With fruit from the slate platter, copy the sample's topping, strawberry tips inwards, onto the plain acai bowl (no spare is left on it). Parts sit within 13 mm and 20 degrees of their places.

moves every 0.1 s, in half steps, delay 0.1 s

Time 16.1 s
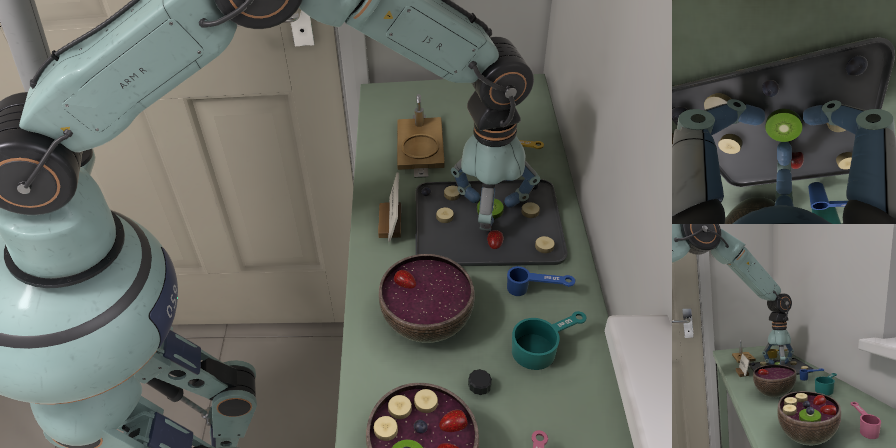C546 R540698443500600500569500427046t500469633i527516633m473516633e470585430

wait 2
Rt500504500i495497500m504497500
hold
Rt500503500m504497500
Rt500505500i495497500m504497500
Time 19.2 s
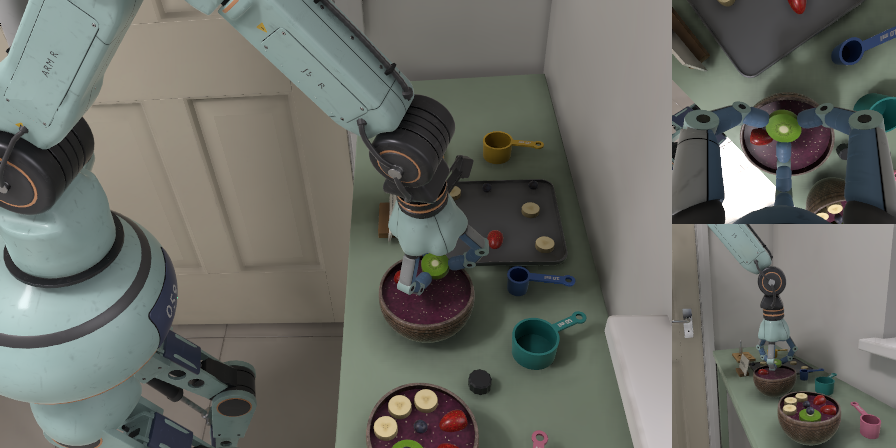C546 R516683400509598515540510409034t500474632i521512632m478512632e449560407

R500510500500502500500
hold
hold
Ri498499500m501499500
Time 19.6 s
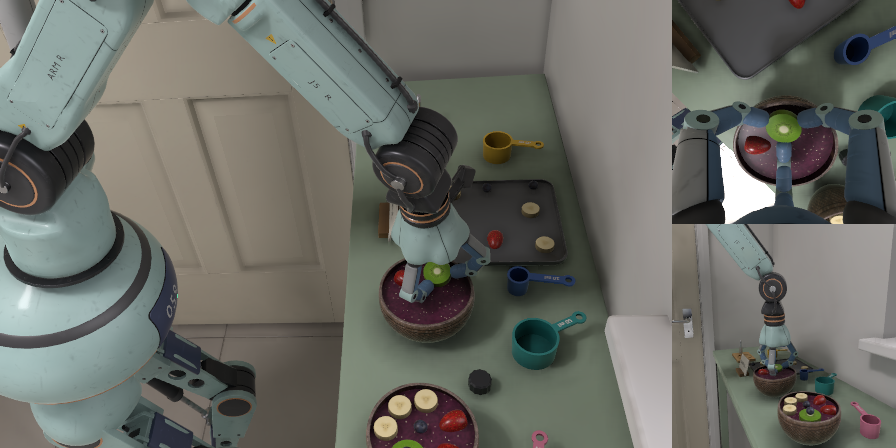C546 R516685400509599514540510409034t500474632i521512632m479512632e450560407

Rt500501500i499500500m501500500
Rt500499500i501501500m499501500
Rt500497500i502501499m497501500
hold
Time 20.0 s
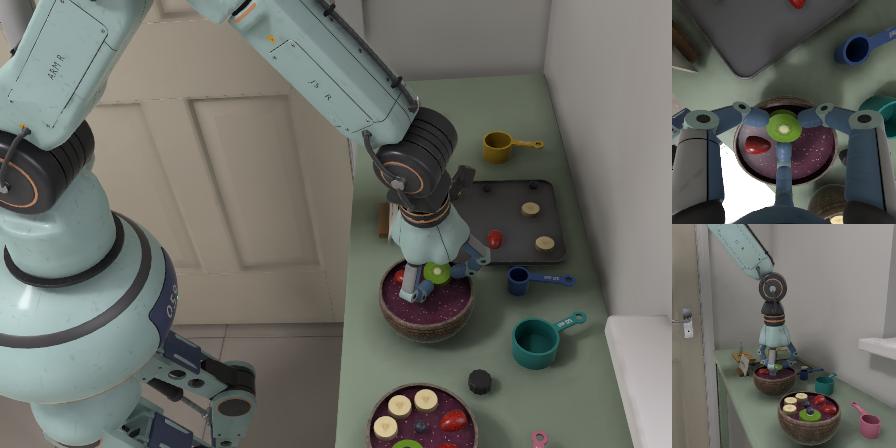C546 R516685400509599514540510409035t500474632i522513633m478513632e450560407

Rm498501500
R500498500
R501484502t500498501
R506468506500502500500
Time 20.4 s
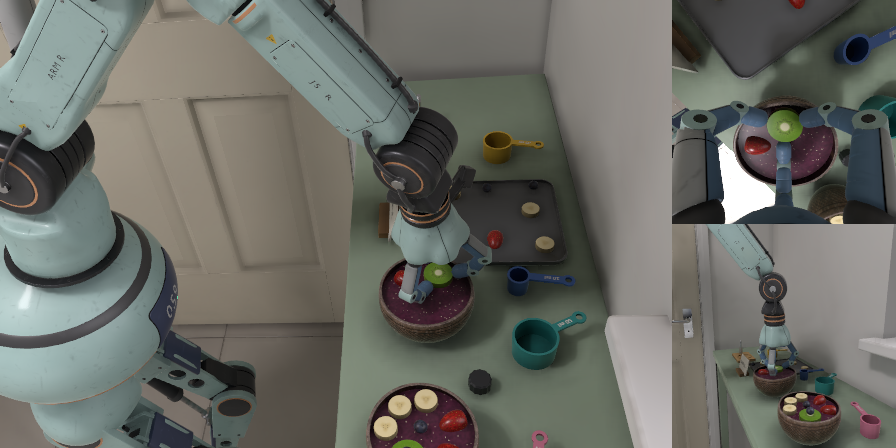C546 R516684400509598515540510409039t500471632i523514632m476513631e449560407

R525464529498512504500i502501501m499501501
R547470553496524509500t500501500
R559484569496532509500t500501500
R564496573495534508500
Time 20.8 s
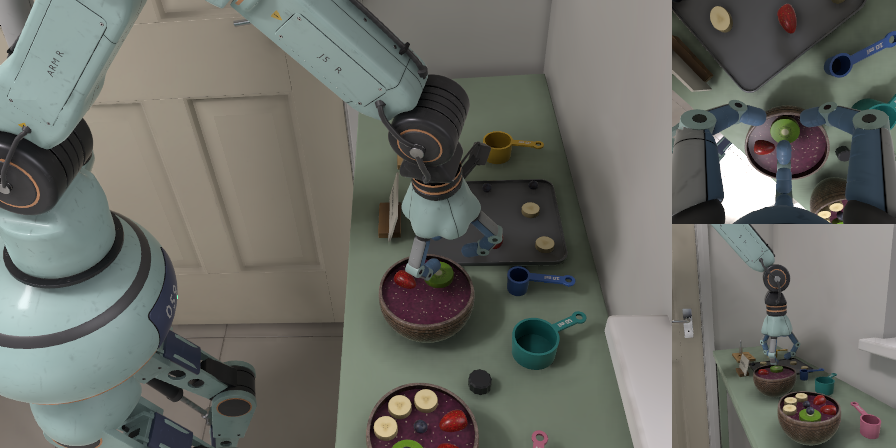C546 R523677408507599512528509404041t500471632i525514632m476514632e451561412

R563504572495532508500
R563512572494532506500
R553536559494532506500
R540560546494534506500
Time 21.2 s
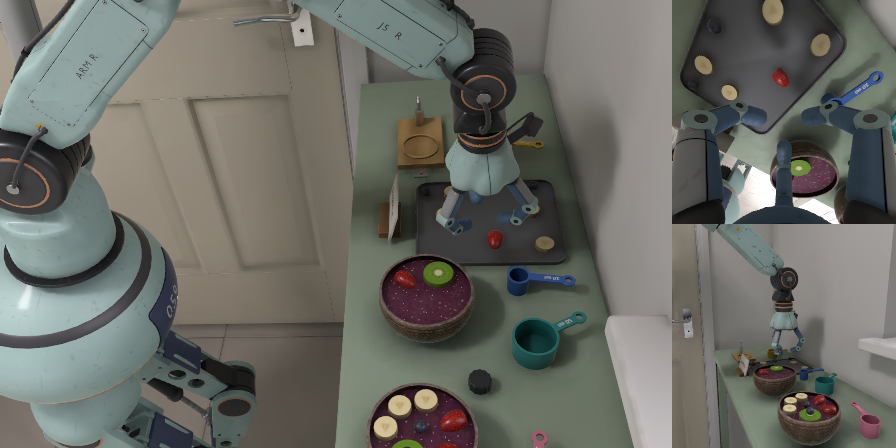C546 R535679421504600506506506400041t500471632i525514633m475514632e459568418

R523562526493534504500
R510550508493530504500
R501528502497518502500
hold
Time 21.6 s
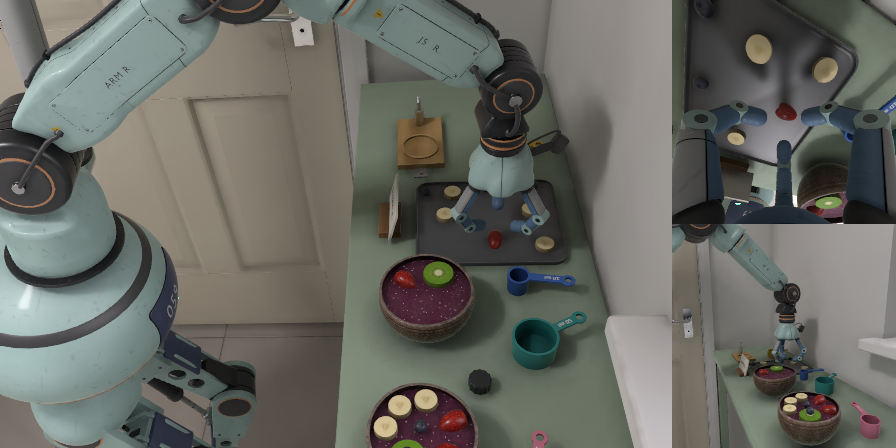C546 R540692428499600500480500402041t500471632i525514633m475514632e468580423

hold
hold
R500520500t500506500i496498500m504498500
R500538500
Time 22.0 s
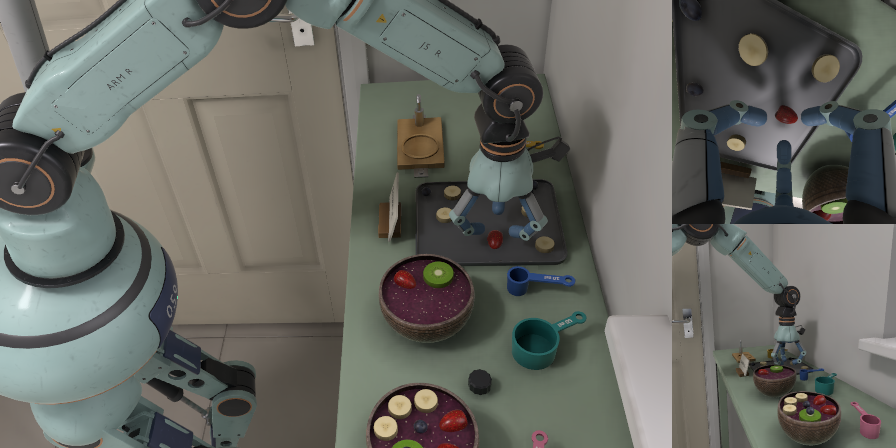C546 R540692428500600500479500402041t500471632i525514633m475514632e468580423

R500538500i496498500
R500522500t500499500m501499500
Rt500501499i497498498m503498499
R500504500t500499500i499499500m501499500
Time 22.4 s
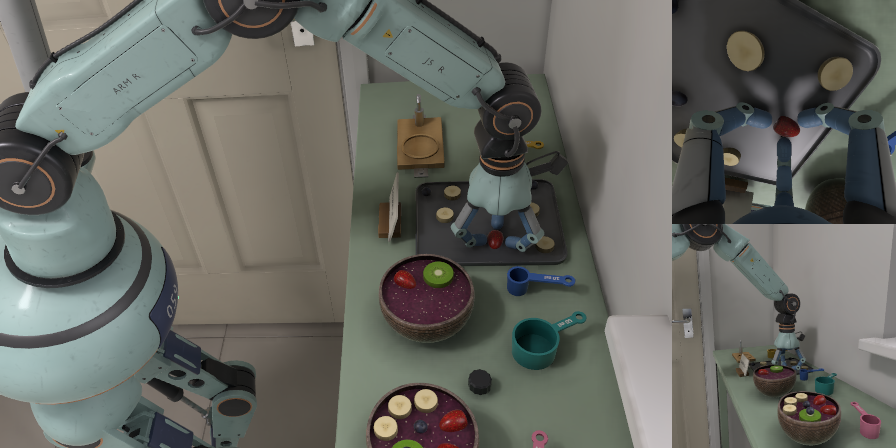C546 R540699428500600500480500402032t500476632i521512632m479512632e470583423

Rt500501499i497498498m503498498
R500502500t500501500i497498499m503498499
Rt500502499i496498498m504498498
Rt500503499i496498498m504498498
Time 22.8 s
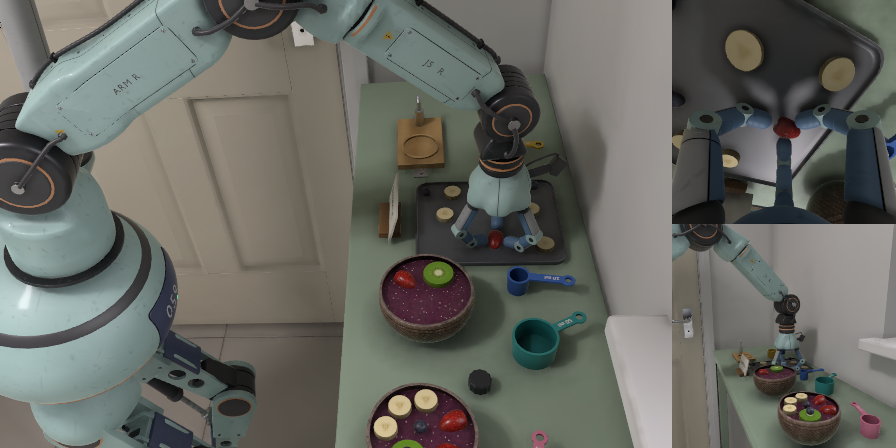C546 R540699428500600500480500402028t500477631i519511631m482511631e470583423

Rt500504499i496498499m504498499
Ri496498499
Ri496498499m504498499
R500502500t500501500
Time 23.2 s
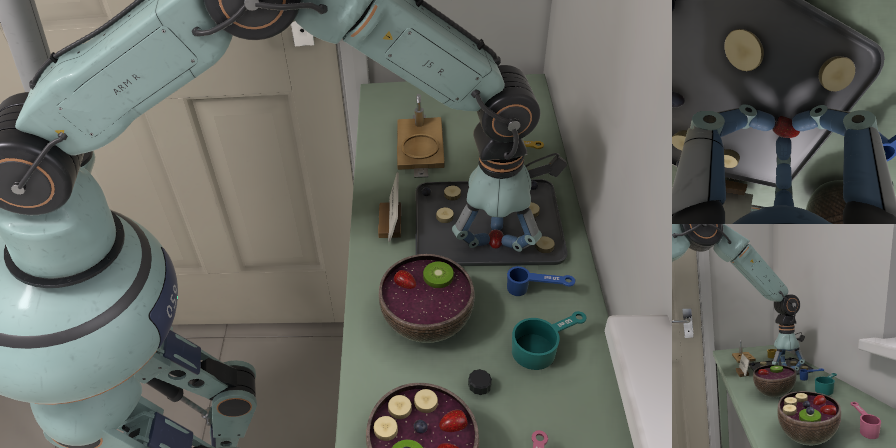C546 R540699428500600500480500402022t500481630i517509630m484509630e470583423

hold
R500500500
hold
hold
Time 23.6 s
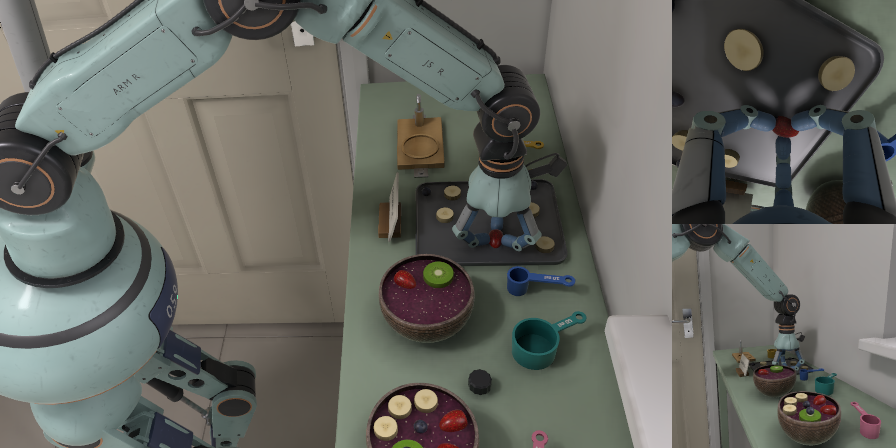C546 R540699428500600500480500402020t500481630i516508631m484508631e470583423

hold
hold
hold
hold
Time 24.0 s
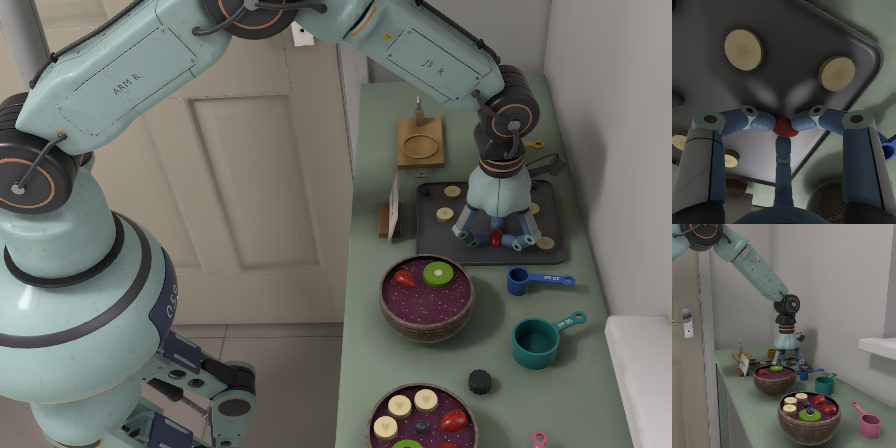C546 R540699428500600500480500402020t500481630i516508631m484508631e470583423

hold
Ri498499499m502499499
Ri499500500m501500500
Rt500498500i502501500m498501500
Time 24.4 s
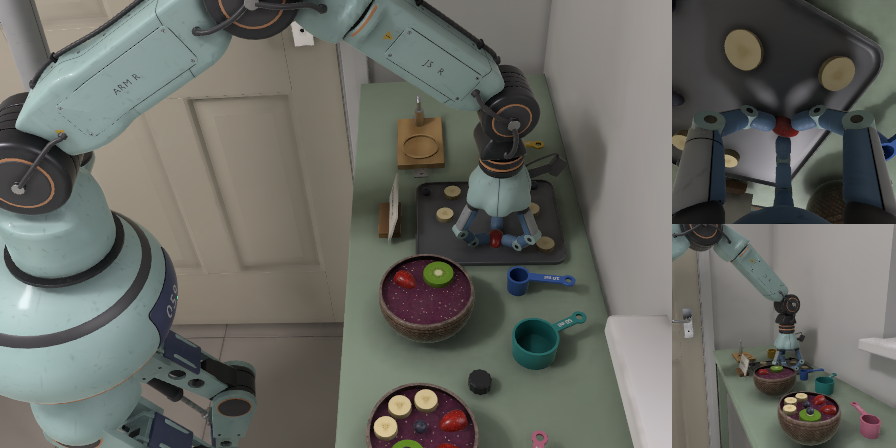C546 R540699428500600500480500402020t500481630i516508631m484508631e470583423

hold
hold
Rt500498501i502502501m498501501
Rm498502501
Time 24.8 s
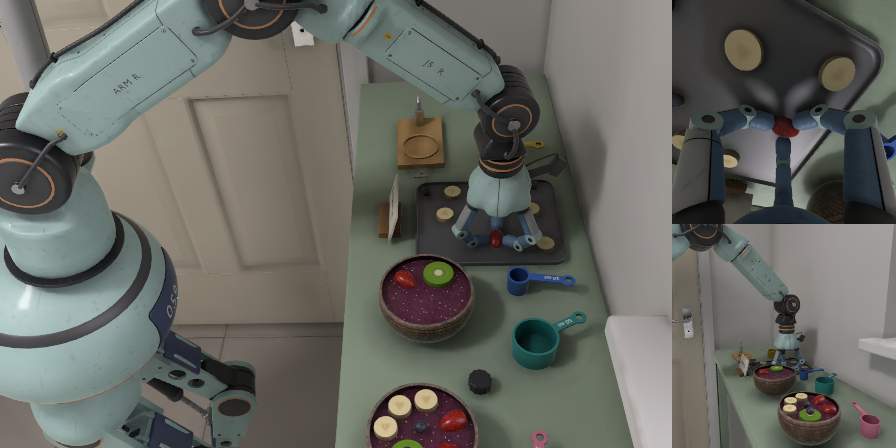C546 R540699428500600500480500402024t500479631i518509631m482509631e470583423

R500498500t500498502
Rt500499501i501501501m499502501
Rm499501501
hold
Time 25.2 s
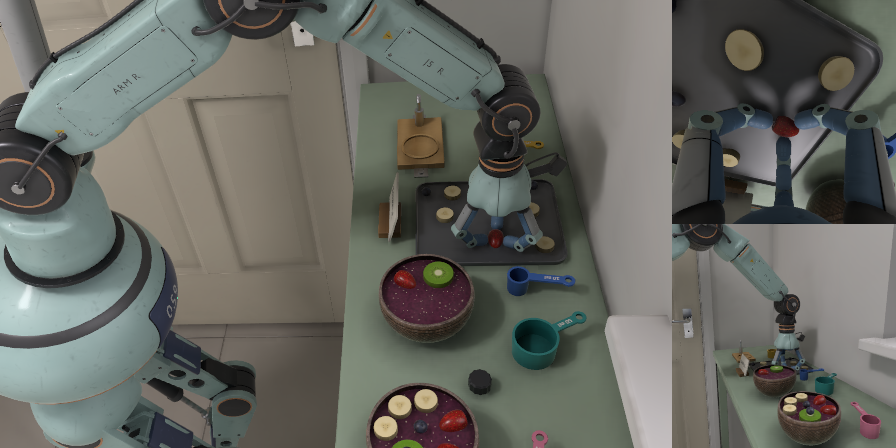C546 R540699428500600500480500402028t500478632i519511632m481511632e470583423

hold
hold
R500502500
hold
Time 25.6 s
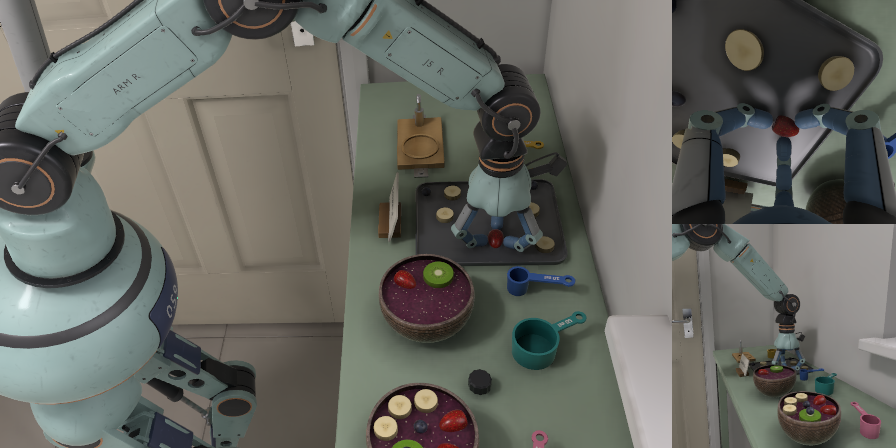C546 R540699428500600500480500402028t500477632i519511632m481511632e470583423

hold
Rt500505501i496498501m503498501
hold
R500504500m504498501
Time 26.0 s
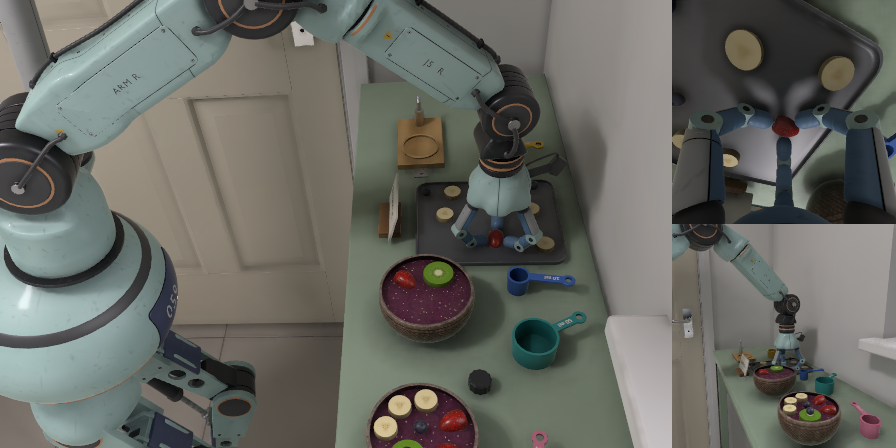C546 R540699428500600500480500402025t500480632i518510632m481511632e470583423

Rt500504500i496498500m504498500
Ri498499500m502499500
Rt500500499i497499499m502499499
Rt500501498i495497497m505497497
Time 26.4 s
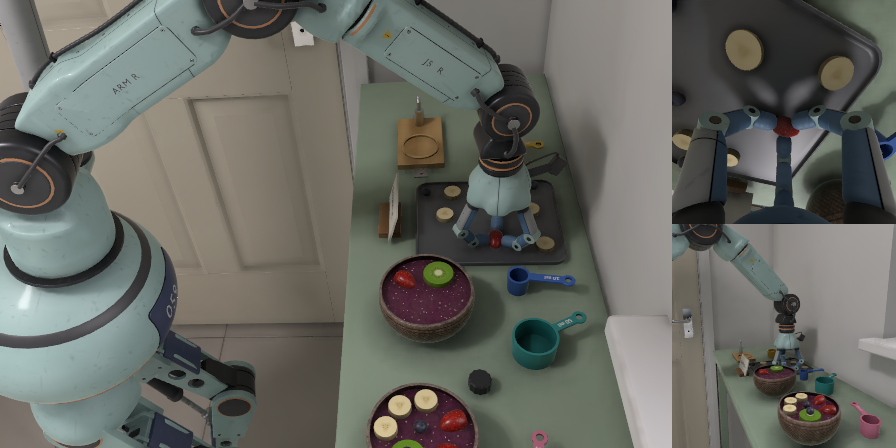C546 R540699428500600500480500402020t500483633i516509633m483509633e470583423

Rt500502497i493496496m506496496
Rt500503498m506497496
Ri494497497
hold
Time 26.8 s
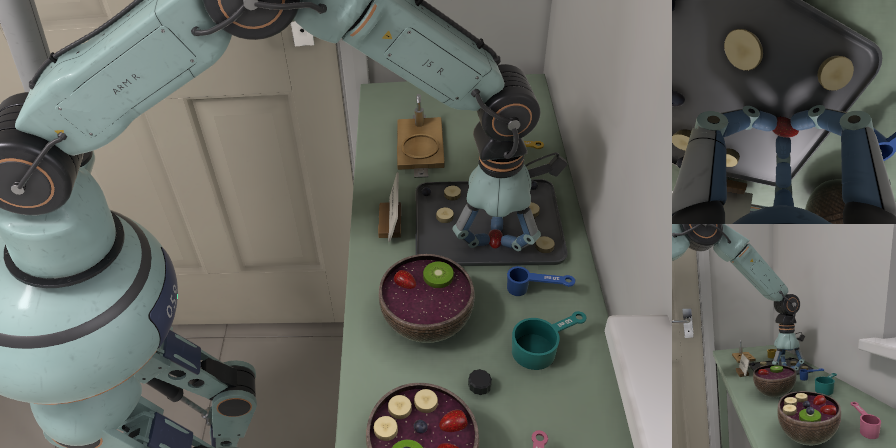C546 R540699428500600500480500402019t500483631i515508632m483509632e470583423

hold
hold
hold
hold
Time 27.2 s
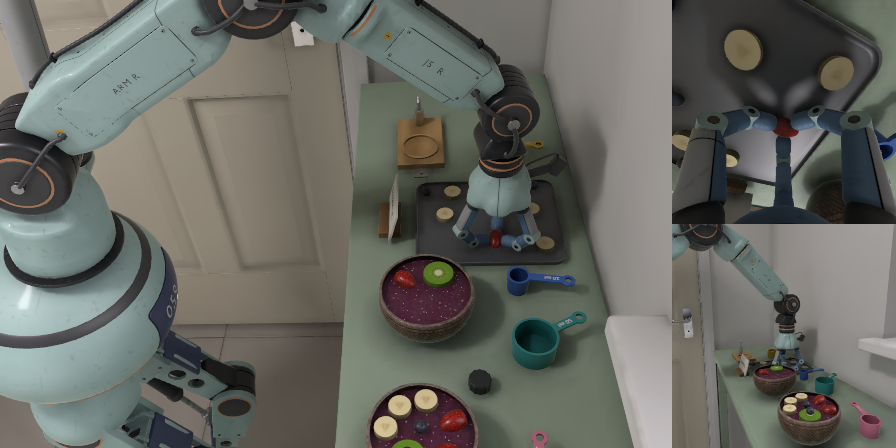C546 R540699428500600500480500402019t500483631i515508632m484509632e470583423

R501506502
hold
R500506500500500500500
hold
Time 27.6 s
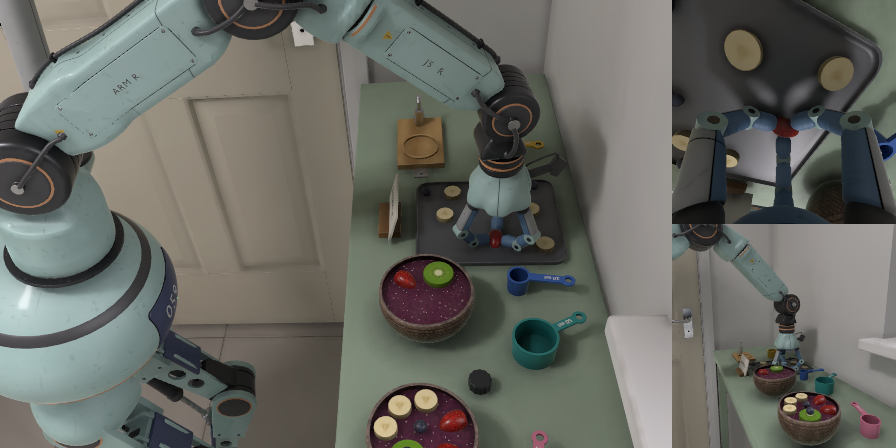C546 R540699428500600500479500402019t500483631i515508632m483509632e470583423

hold
R499504503
R499500503
R500494500
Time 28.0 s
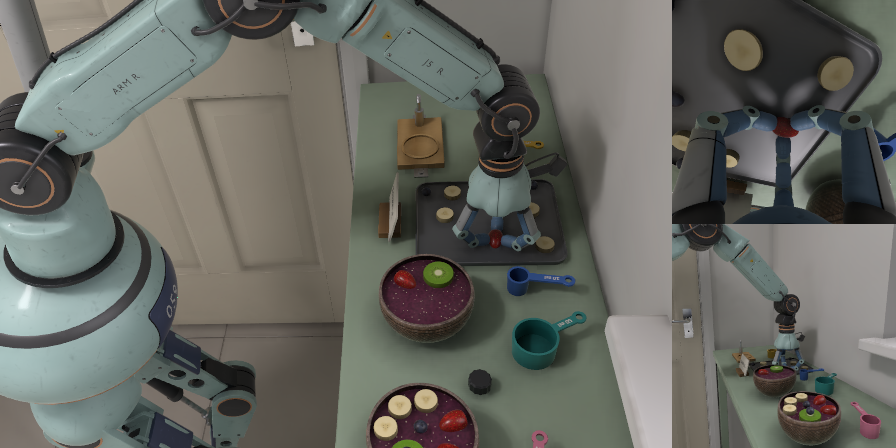C546 R540699428500600500479500402019t500483631i515508632m483509632e470583423

R500484500
R500474500t500502499i493498496m507498497
R497466499500496500500
R489450490501474502500
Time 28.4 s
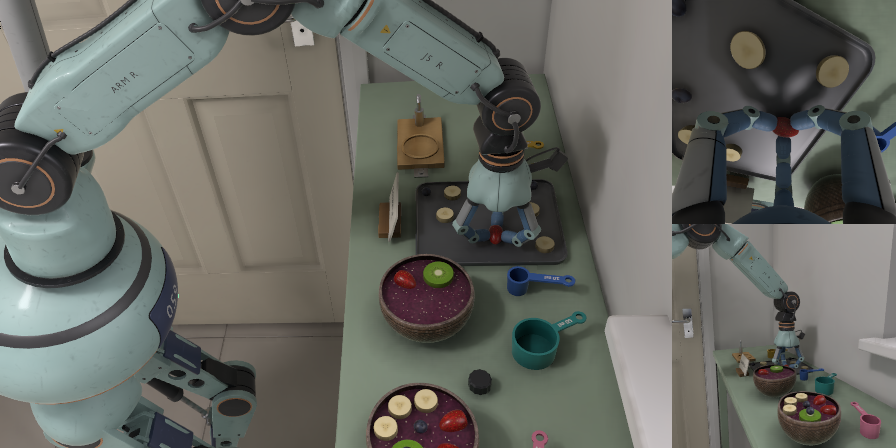C546 R540695428500600500480500402019t500483631i515508633m484509632e468580423

R480436479503448505500
R466438464506432506500
R456450452509422506500
R446466444510416505500
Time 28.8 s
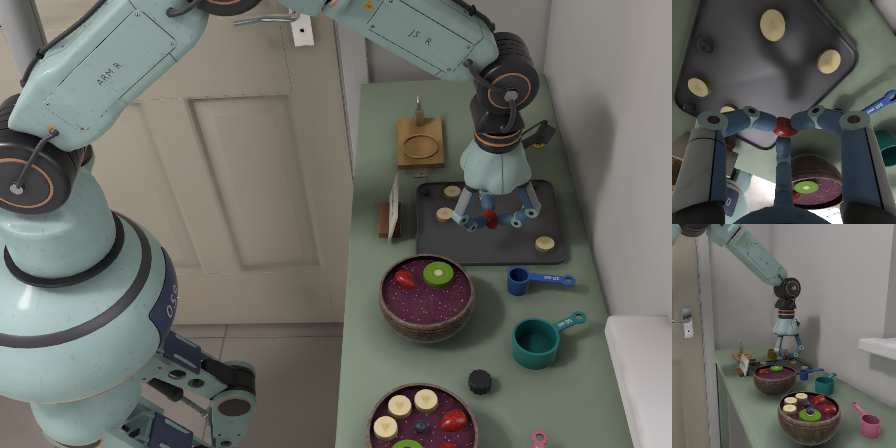C546 R534682422497600503519503402019t500483631i515508633m484509632e461571418

R444478440512410504500
R440486438512406504500
R442494440514408503500
R440498438515406502500i493498495
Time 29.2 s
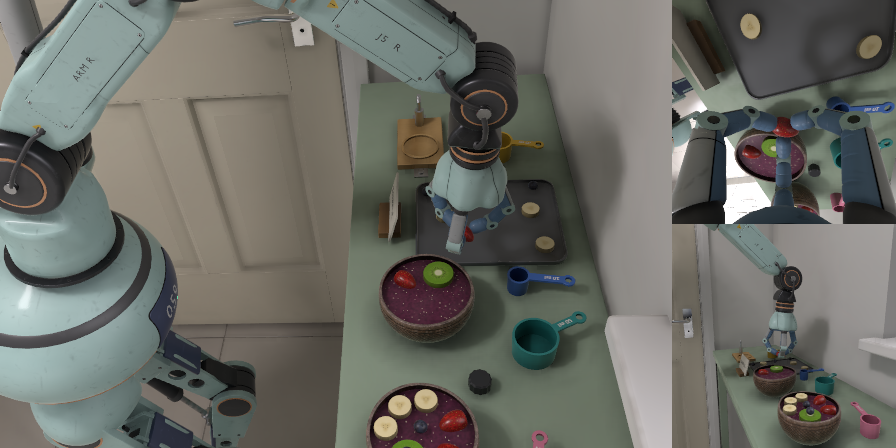C546 R522678410491599508575512435019t500483631i515508633m484509632e455565412

R439500436517408501500t500502500
R440500438519414500500
R445500442518420498500
R457502454518428498500
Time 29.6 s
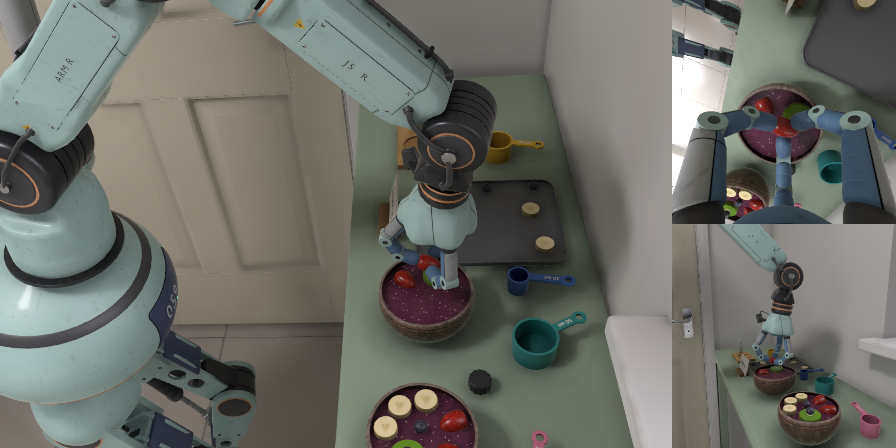C546 R509677396484598514599517497019t500483632i515508632m484509632e451562405

R467502466515438498500
R485500483509464499500m507498496
hold
R500500500498498501500
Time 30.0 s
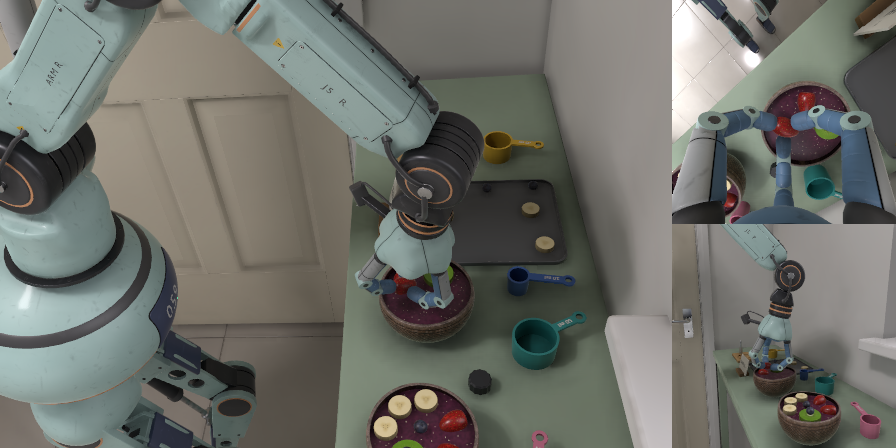C546 R503677390480597517593513534019t500483632i515508632m484509632e451562402

hold
hold
R497520499500504500500
R493536500498508501500
